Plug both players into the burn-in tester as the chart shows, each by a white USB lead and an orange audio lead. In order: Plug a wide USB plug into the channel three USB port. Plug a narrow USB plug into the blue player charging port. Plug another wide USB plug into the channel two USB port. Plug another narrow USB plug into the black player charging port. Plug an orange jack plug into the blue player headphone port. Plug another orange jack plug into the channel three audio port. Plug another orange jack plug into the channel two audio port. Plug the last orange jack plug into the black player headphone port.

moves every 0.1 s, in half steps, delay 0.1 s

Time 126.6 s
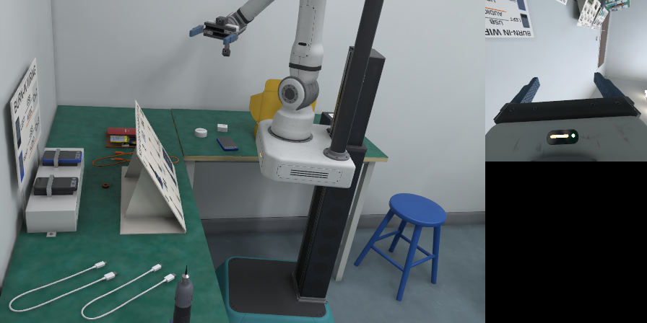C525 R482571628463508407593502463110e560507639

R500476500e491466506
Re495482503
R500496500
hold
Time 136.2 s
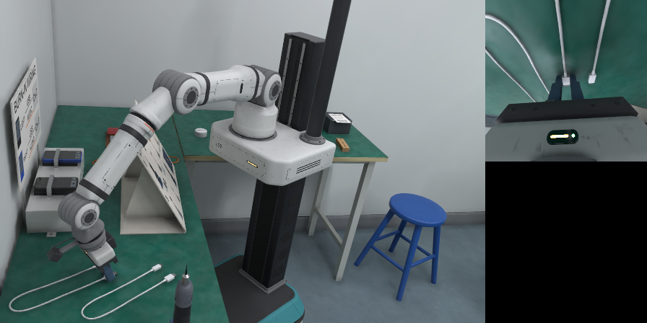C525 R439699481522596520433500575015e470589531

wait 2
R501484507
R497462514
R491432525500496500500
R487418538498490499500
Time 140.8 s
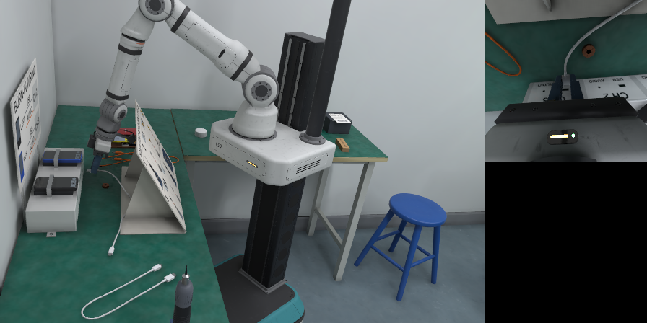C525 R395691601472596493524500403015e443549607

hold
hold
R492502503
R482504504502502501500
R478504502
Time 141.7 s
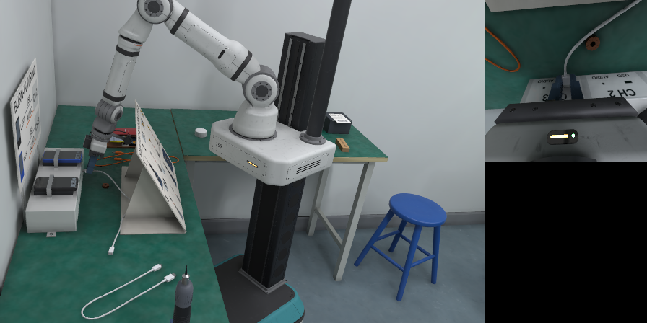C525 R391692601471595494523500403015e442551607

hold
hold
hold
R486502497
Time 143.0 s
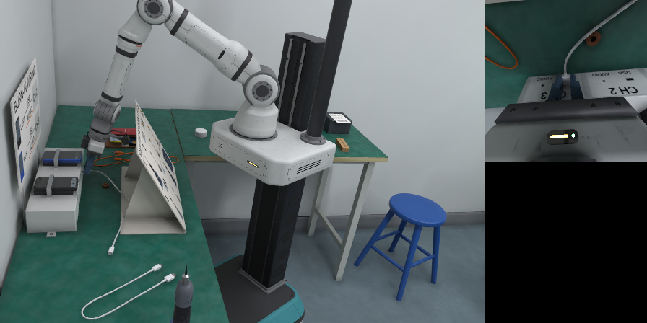C525 R389692601470595494523501403015e442551607

R504498502
hold
hold
hold
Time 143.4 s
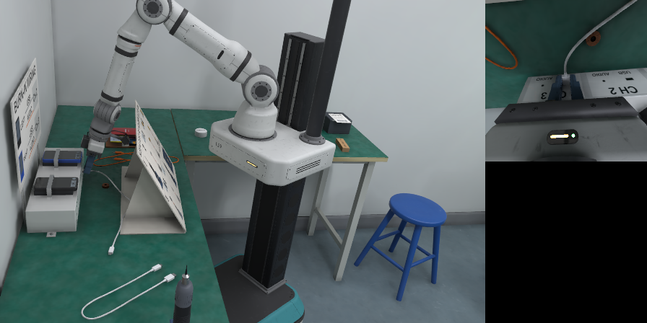C525 R389692601470595493523500403015e442551607

R502498501501500503511
hold
R504494502500500500500
R504486502
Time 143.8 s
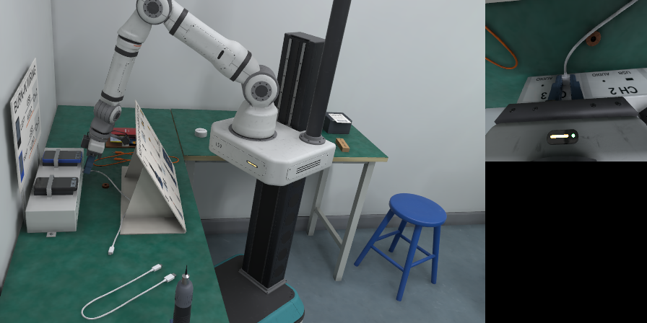C525 R390692601470595493523500403021e442551607

R505480503
R506476501
R508472502
R506470501
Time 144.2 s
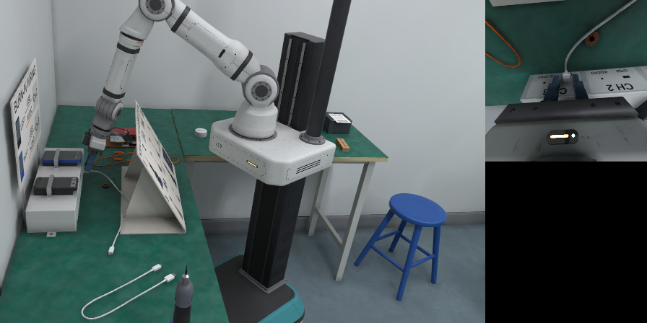C525 R391688601469595493523500403026e445547607

R506470501
R508472497500502500500
R515474481498510499500
R520478461496520498500
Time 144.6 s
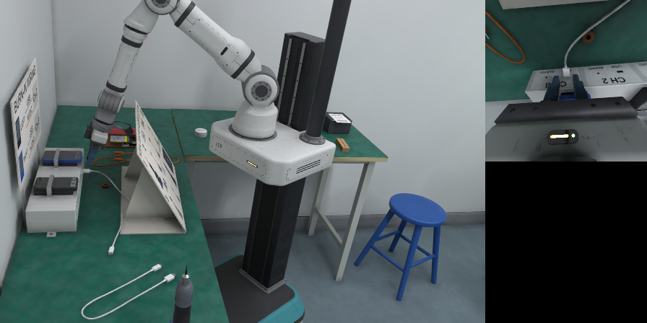C525 R392682601469595493522500402026e448542606

R528486442497530496500
R528494433497534496500
R530500425497538496500
R533500425497538496500
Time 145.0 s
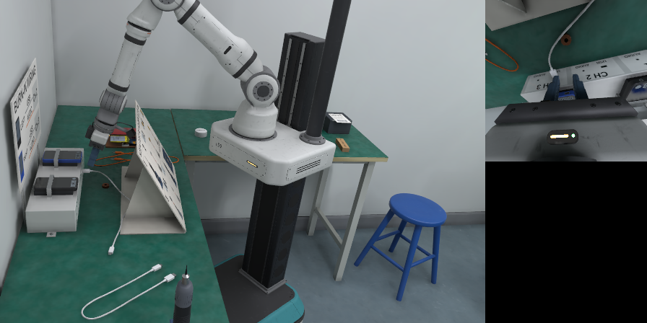C525 R398679589470595497502497400026e452539596

R534498423496540495500
R536498419496542495500
R538500411495546493500
R541500404493548492500
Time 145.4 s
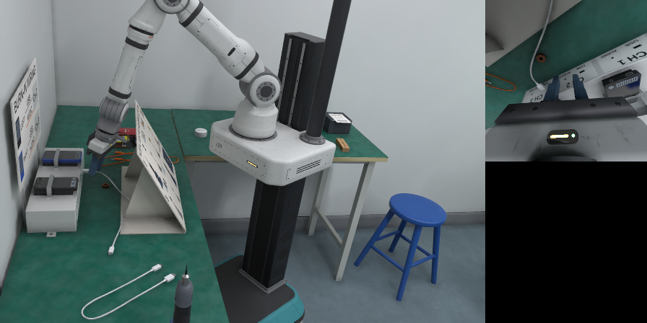C525 R404679573473596502473495404026e456539583

R545500397491554491500
R547498394489558490500
R549498390489560490500
R547500389488560489503
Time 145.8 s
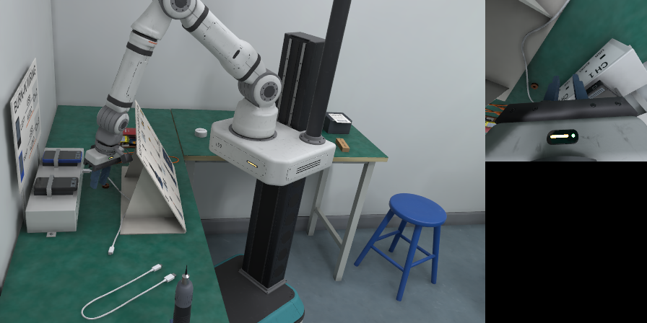C525 R413679552481598505439492421026e462540570

R547500389489562487500
R547500389490564488500
R547498389490564488500
R549500390492562489500
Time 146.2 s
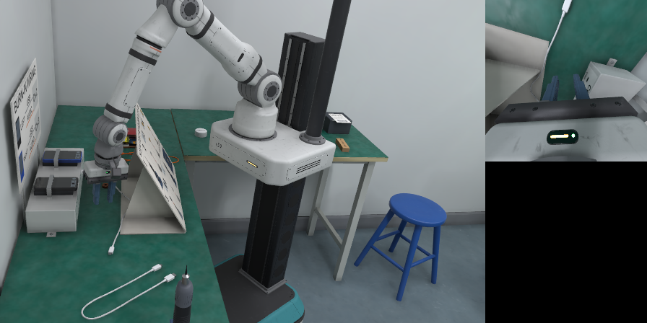C525 R423679530490599504411493455029e467543558

R546508395492560489500
R542518407494554490500
R532534440495538493500
R519540472497518496500
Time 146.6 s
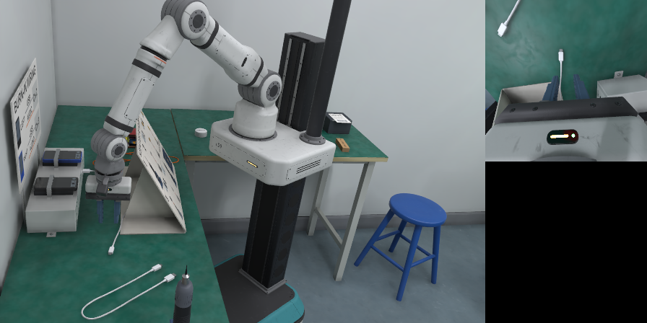C525 R432681510499600501400499494029e470550549

R508530493
hold
hold
hold
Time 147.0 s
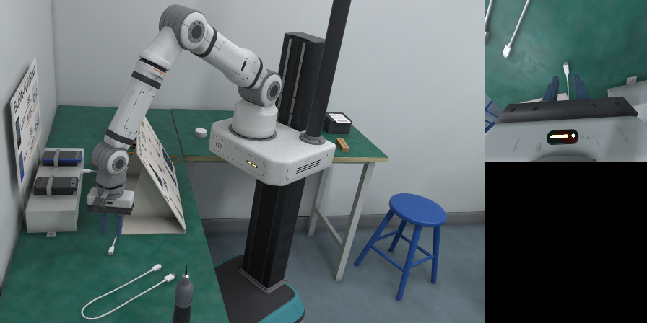C525 R434686508500600500400500498029e470552547

hold
hold
R500512500
R499528502
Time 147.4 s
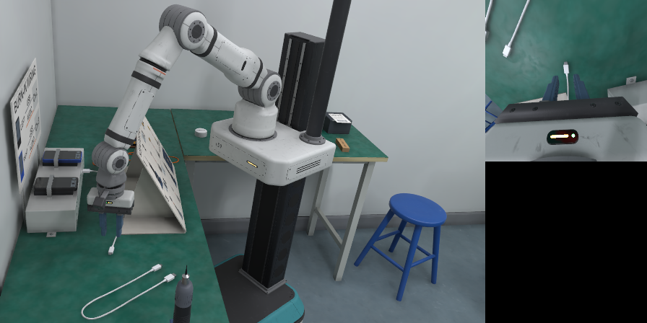C525 R434687508500600500400500498029e469553547

R499546502500498500500
R499554502
R501550503500498500500
R501538503
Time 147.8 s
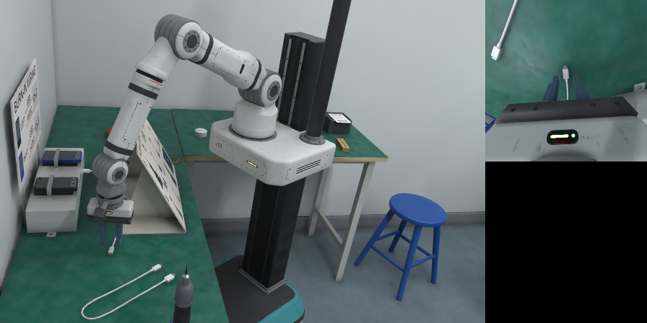C525 R434696508500600500400500497029e467560544

R500524500
R500516500
hold
hold
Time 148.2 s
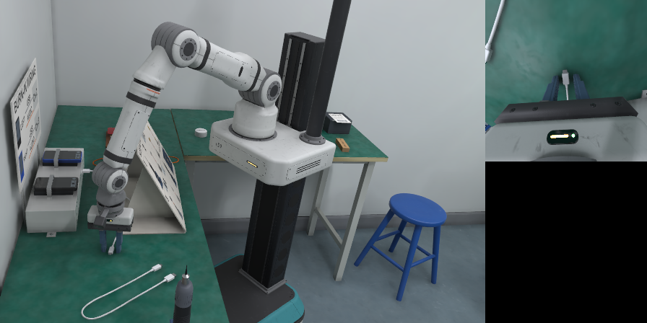C525 R434700508500600500400500497029e466563543

hold
R500502500500500500471
hold
hold
hold
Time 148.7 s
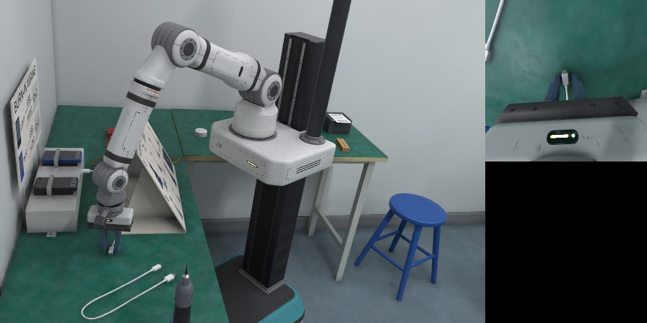C525 R433700508499600500400499497014e466563543

hold
hold
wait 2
R500482500
R494458499
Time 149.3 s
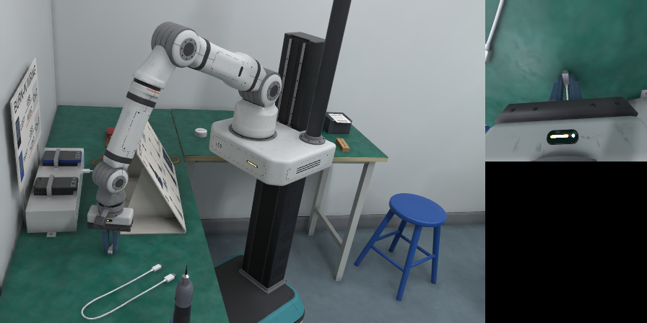C525 R434699508500600500400500497012e466562543

R482426495500502500500
R474408498503506499500
R465410506503526499500
R460426520504548500500
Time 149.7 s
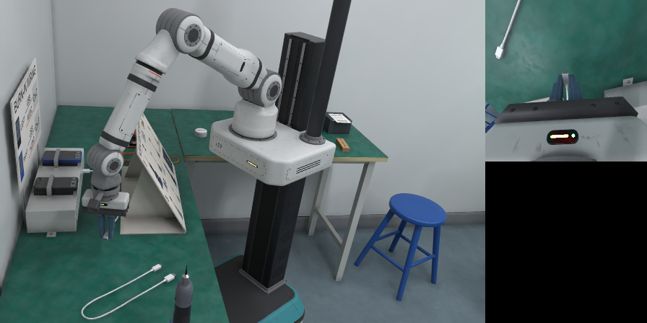C525 R429683508500600501400500503012e468552549

R460458533504564500500
R461484536504572500500
R463502540503574499500
R463502540503574499500
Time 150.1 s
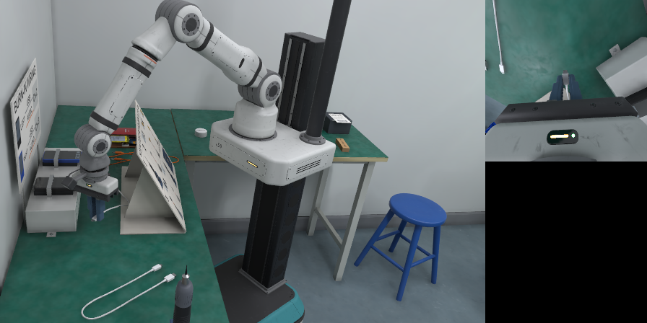C525 R421678515501600503413500549012e465550554

R468502544503576499500
R472500549502576501500
R477500556502576501500
R479498561502574501500
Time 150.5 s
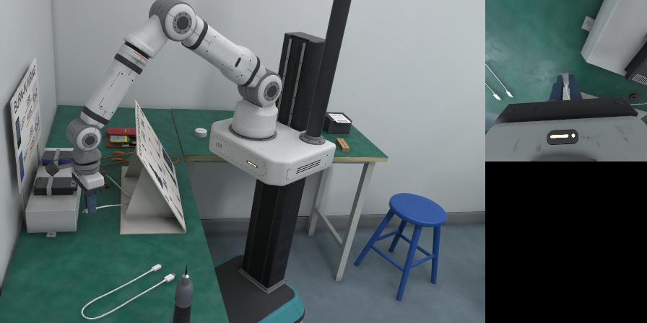C525 R415678524503600502449500586012e460550560

R482496572500574500500
R483494579502574501500
R486492592502574501500
R485490601501568503500
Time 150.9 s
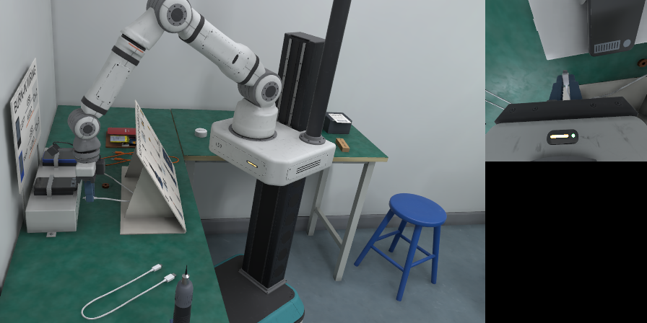C525 R411677540504600501499500600012e457546569

R480486611500552504500
R475484616501532503500
R470482617501506503500
R468482617501484503500
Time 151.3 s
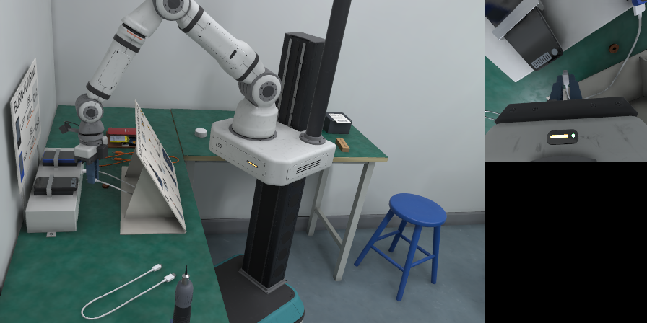C525 R406675563502600499523500597012e454541583

R466480616501464503500
R465482615502450501500
R466492608500444500500
R468506596500448500500
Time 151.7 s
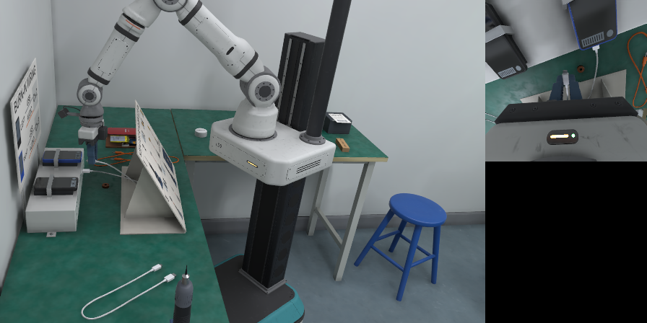C525 R399671586501600500493500600012e452539597

R478526563499466502500
R489538530501482503500
R499530506502494501500
R500512500
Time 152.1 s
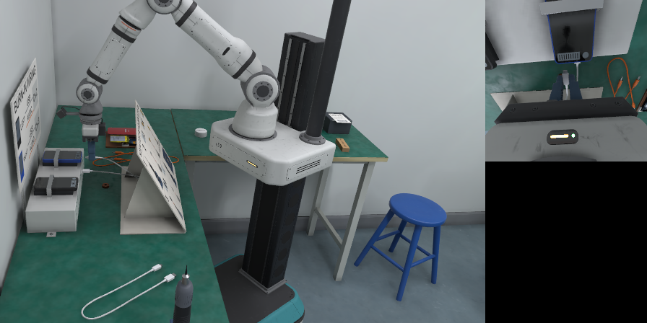C525 R396677595500600500476500597012e448543601

hold
R502500501
hold
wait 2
R492498498
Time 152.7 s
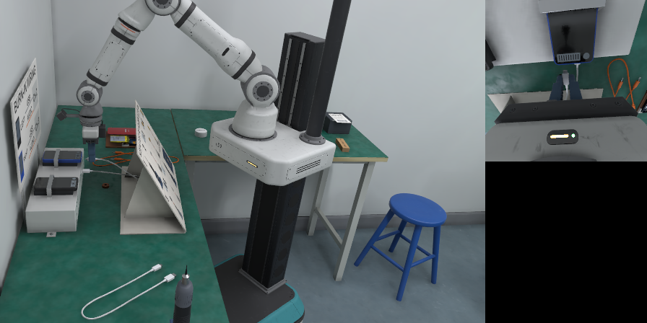C525 R396677595500600501477499597012e448543601

R485498499500502500500
R483498498
R486500497
R488500496
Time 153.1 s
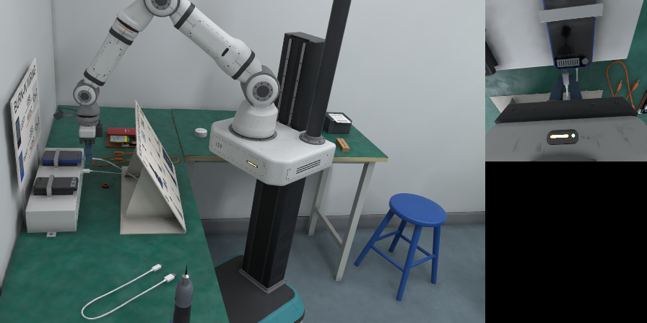C525 R394677594500600501478499597012e447544601

R488500498499500502500
hold
hold
R486500497
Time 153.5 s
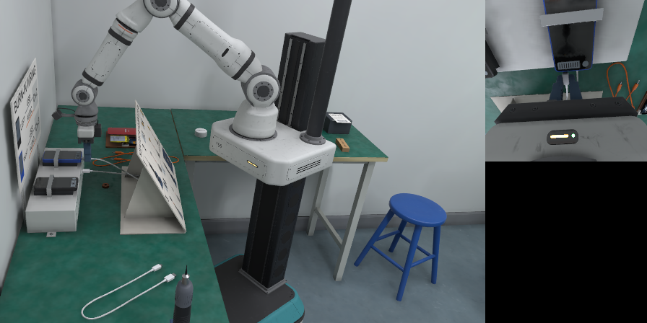C525 R393677594501600500477500597012e446545601

R481500497
R478500495500500504500
R473500495499500506500
hold
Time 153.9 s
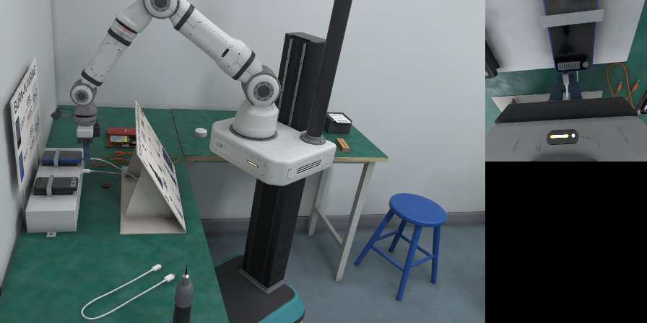C525 R393677594501600501477500597012e446545601

hold
hold
hold
hold
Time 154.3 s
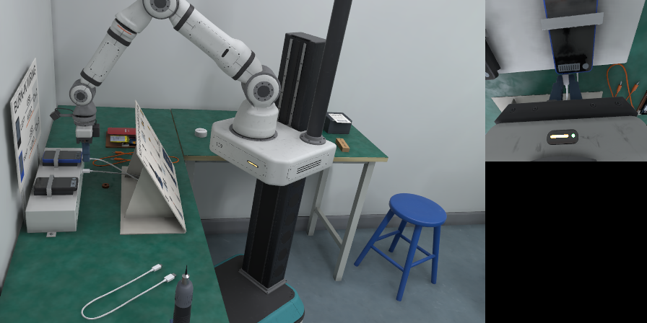C525 R392677594501600500477500597012e446546601

R493500501500500504500
R504500502499500502500
R505500503
hold
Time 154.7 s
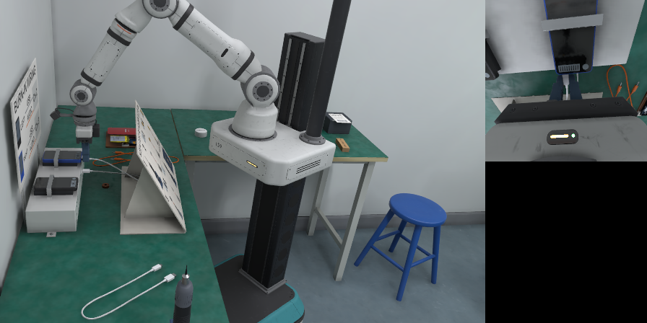C525 R392677594500600500477500597012e446545601

hold
R504498502501500498510
R502496501
R504480502
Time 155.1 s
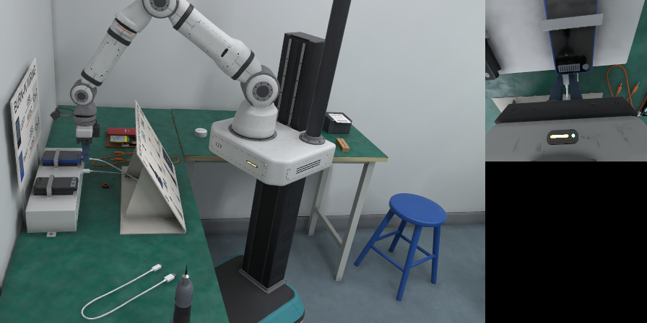C525 R392677594500600500477500597021e446545601

R507460499
R517444480500496500500
R527442453501494498500
R532462422502490496500
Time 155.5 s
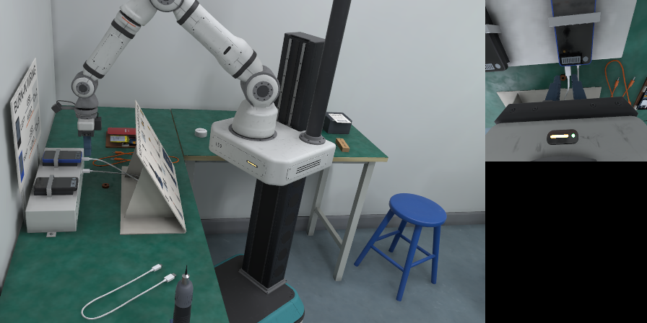C525 R395668590500600500475500597022e452538599

R536490401501486494503
R540506390501484494500
R539508387501486494500
R541506388503486495500
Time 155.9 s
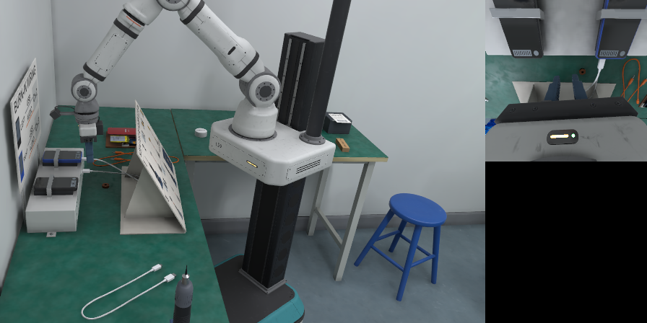C525 R403667569504600502466500594025e456537587

R538508389503486495500
R538508389501486494500
R538506389500486496500
R540506390500484496503
